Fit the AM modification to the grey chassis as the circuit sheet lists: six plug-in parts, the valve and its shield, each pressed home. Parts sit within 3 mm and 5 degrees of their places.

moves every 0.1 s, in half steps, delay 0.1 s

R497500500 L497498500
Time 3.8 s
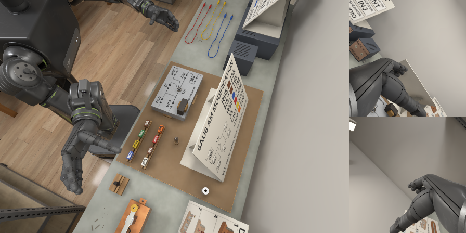C565 R461591265575495434434487426081t513490603i518589604m503590605r489590602l476588586e426670318 L489623404513488402402481490081t513510603i518411604m503411605r489410602l476412586e415649499

hold
Ri501500500r500491501l500498501
Rm501500500r500464495l502480506
Ri502500500m502500500r502446473l505455497
Rr502456456l506448473
Rl504467460
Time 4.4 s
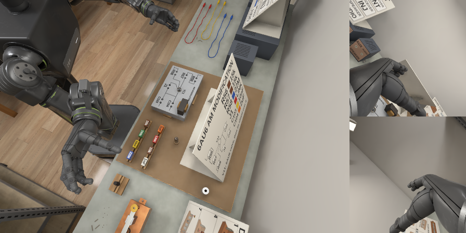C565 R461591265575495434434487426081t513490603i519589604m505590605r490543588l479554589e426670318 L489623404513488402402481490081t513510603i518411604m503411605r489410602l476412586e415649499

Rl501489468
Rl500500488
Rr500501496l500500496
Rr500501496l501501498 B499504497
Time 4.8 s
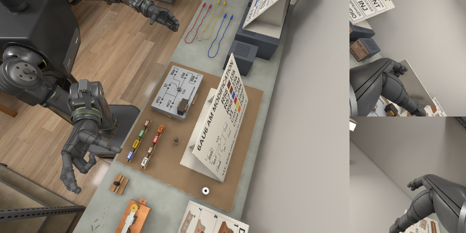C565 R461591265575495434434487426081t513489603i520589604m505590605r491533559l482532552e426670318 L489623404513488402402481490081t513510603i518411604m503411605r489410602l476412586e415649499

Rr500500498l501500498 B496515489
Rr500500499l500500499 B493531478
B490544469
B488553463
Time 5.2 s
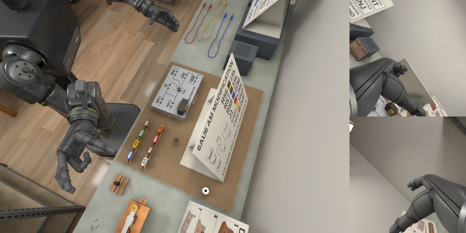C565 R454591268572495431431487429081t513489603i520589604m505590605r491533556l482532550e420670326 L488622406509488401402481494081t513510603i518411604m503411605r489410602l476412586e419649508

L498500509 B487557460
B487555461
R501502493 B488549465
B491538473
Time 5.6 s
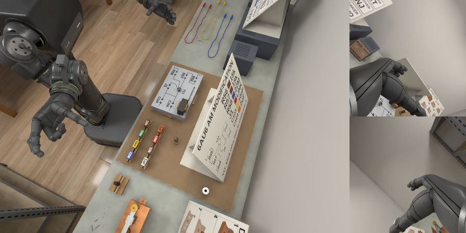C565 R436590285564494423423487437081t513489603i520589604m505590605r491534556l482532550e409670343 L485623418497487401402481505081t513510603i518411604m503411605r489410602l476412586e428649523

B495524483
hold
hold
hold
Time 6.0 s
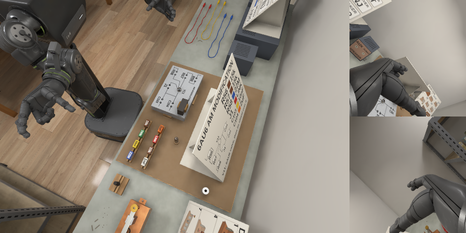C565 R430590290561494421421487440081t513489603i520589604m505590605r491534556l482532550e406670348 L485623421493487401402481509081t513510603i518411604m503411605r489410602l476412586e432650527

hold
hold
hold
hold
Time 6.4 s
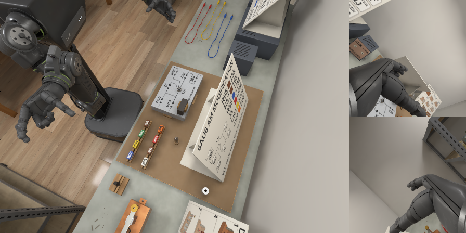C565 R430590289561494421421487440081t513489603i520589604m505590605r491534556l482532550e407670348 L485623420493488401402481509081t513510603i518411604m503411605r489410602l476412586e431649527

hold
hold
hold
hold
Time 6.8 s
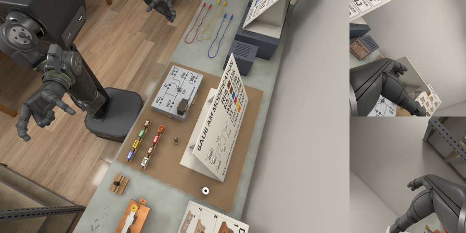C565 R430591289561495421421487440081t513489603i520589604m505590605r491534556l482532550e407670348 L485623420493488401402481509081t513510603i518411604m503411605r489410602l476412586e431649527

hold
R503496503500498500500
R525490508498490499500
R558476521494476498500e513486491
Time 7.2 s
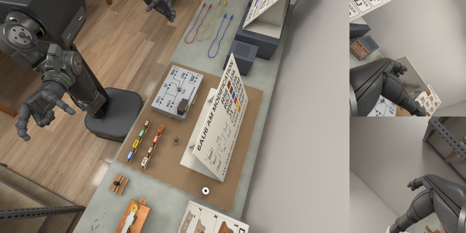C565 R431590289561495421421487440081t513489603i520589604m505590605r491534556l482532550e407669348 L485623420493488401402481509081t513510603i518411604m503411605r489410602l476412586e431649527

R600460544491458498500e521476481
R639442572487442500500e529464472
R673434605482426503500e538452472
R696432646479412509500e543442466
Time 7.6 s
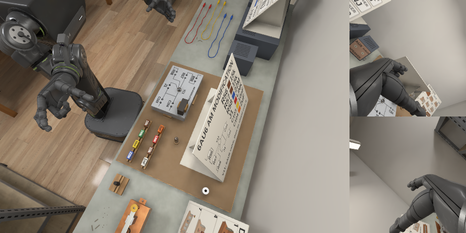C565 R450583298579490439438484423081t513489603i520589604m505590605r491534556l482532550e412664345 L485623420493488401402481509081t513510603i518411604m503411605r489410602l476412586e431649527

R709442686478402516500e545430460
R707464722478396526500e544420456
R693500744479396540500e540408450
R672546747480402554500e535398448
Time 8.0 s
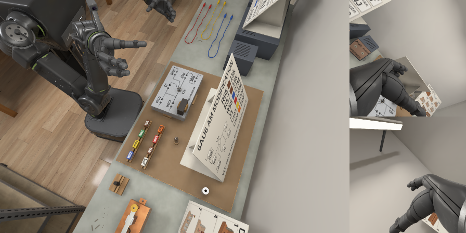C565 R487574331599495491489470405081t513489603i520589604m505590605r491534556l482532550e421651338 L485623420493488401402481509081t513510603i518411604m503411605r489410602l476412586e431650527

R644596725482412569500e527390444
R615640682485428582500e519386445
R587664626485446590500e513376448
R566664565487464592500e510370458
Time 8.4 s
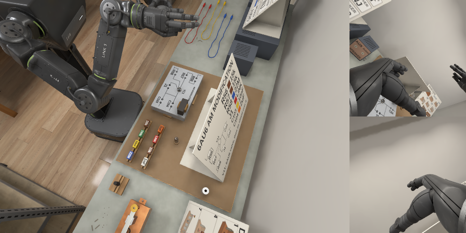C565 R512592371587534536547469417081t513489603i520589604m505590605r491534556l482532550e425632330 L485623420493488401402481509081t513510603i518411604m503411605r489410602l476412586e431650527

R546646502489482589500e503364466
R527618444495500583500e496364470
R511586396501516575500e485366474 Le502496501
R497554363508530565500e474376478
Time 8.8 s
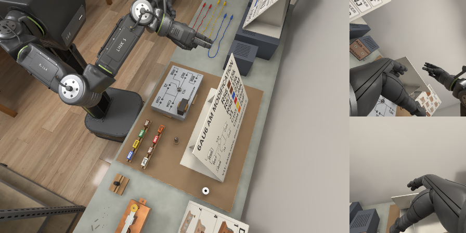C565 R520618372555573540564494423081t513489603i520589604m505590605r491534556l482532550e425609325 L485623420493488401402481509081t513510603i518411604m503411605r489410602l476412586e431649528

R487520346514538551500e472388484
R482490347518542537500e468400488
R478466357520540525500e467412492
R477454377518536516500e470426498
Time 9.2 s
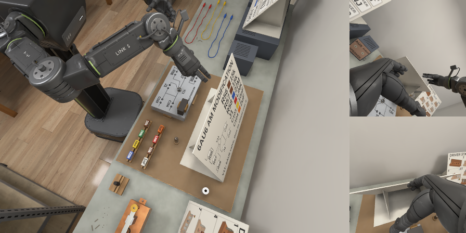C565 R518623346541583537544518412081t513489603i520589604m505590605r491534556l482532550e419591321 L485623420493488401402481509081t513510603i518411604m503411605r489410602l476412586e431649528

R478450397516532509500e476442500
R481456421512526505500e482458503
R485468447507518501500e487472502
R489480472
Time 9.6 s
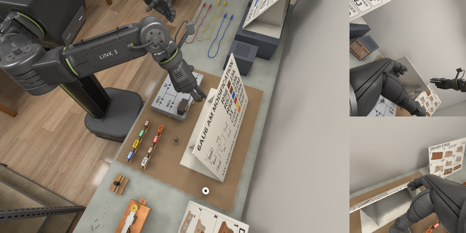C565 R515615329543582538527529408081t513489603i520589604m505590605r491534556l482532550e414583321 L485623420493488401402481509081t513510603i518411604m503411605r489410602l476412586e431649528

hold
hold
R499500502500500500500
hold
Ri500499501
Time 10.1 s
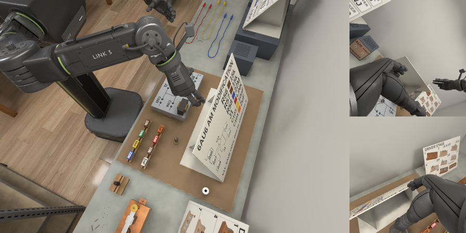C565 R514614326544582538524529408081t513489603i520589604m505590605r491534556l482532550e414582321 L485623420493488401402481509081t513510603i518411604m503411605r489410602l476412586e431649528

R510504495t500506501i500491501m500494500
R532510485t500511501i500486501m500488500
R554516478t500511501m500488500
R566520473t500512500i500490499m500488500
